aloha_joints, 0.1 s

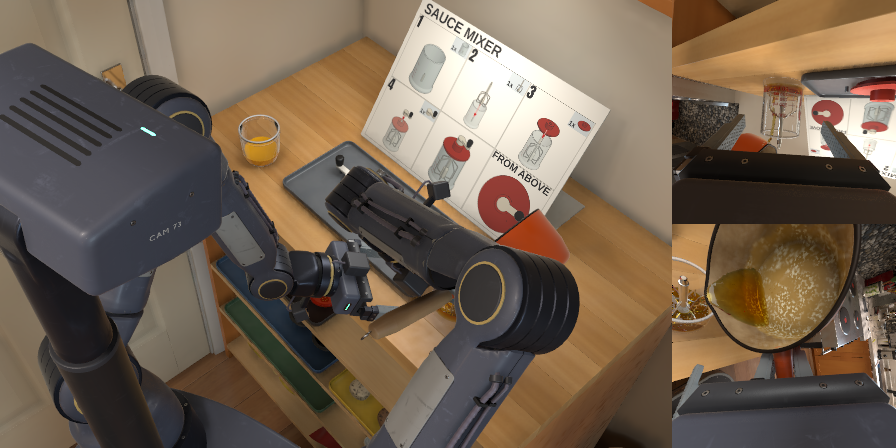R joints -13 35 31 103 -65 106 -102, 417 -172 195, 13 -75 -65, -28 -66 70, 21. L joints -24 43 -9 128 -29 -48 -4, 473 -40 86, 63 -68 -37, 73 68 0, 110. Torso joints 527. Base. Camera -186 -328 1065, 55 34 -76, 53 -85 0
[-0.413, 0.743, -0.160, 2.237, -0.511, -0.846, -0.076, 1.00, -0.224, 0.616, 0.538, 1.797, -1.138, 1.842, -1.788, 0.19, 0.527, 0.000, 0.000, 0.000]

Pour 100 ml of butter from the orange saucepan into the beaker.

[-0.413, 0.744, -0.160, 2.238, -0.510, -0.848, -0.076, 1.00, -0.231, 0.615, 0.538, 1.800, -1.145, 1.848, -1.775, 0.00, 0.528, 0.000, 0.000, -0.001]
